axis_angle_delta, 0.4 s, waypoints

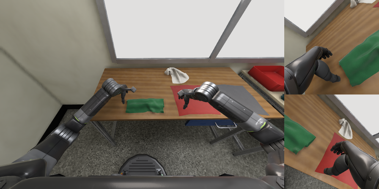R 448 -271 931, -7 0 -100, 100 1 -7, 69, tips 15 5 125, 21 89 125, 4 89 125, -12 90 122, -27 89 109. L 502 121 925, 0 0 -100, -100 8 0, 82, tips 15 2 125, 21 -95 126, 4 -95 125, -13 -96 122, -27 -97 106. Base. Head 0 49. Camera 73 -1 1444, 65 0 -76, 0 -100 0

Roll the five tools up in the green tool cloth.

right position: 2.3 5.1 -0.6; rotation: 0.06 -1.00 -0.02 1.7; gripper: 9.2; thumb: 0.0 -1.2 0.0; index: 0.0 1.2 0.0; middle: 0.0 1.1 0.0; ring: 0.0 1.2 0.0; little: 0.0 1.0 -0.4
left position: 0.0 -1.3 -1.3; rotation: 0.72 0.69 0.02 0.8; gripper: 8.2; thumb: 0.0 0.0 -0.1; index: 0.0 -0.1 0.0; middle: -0.1 0.0 0.0; ring: 0.0 0.0 0.0; little: 0.0 0.1 0.0
base: 0.0 0.0 0.0
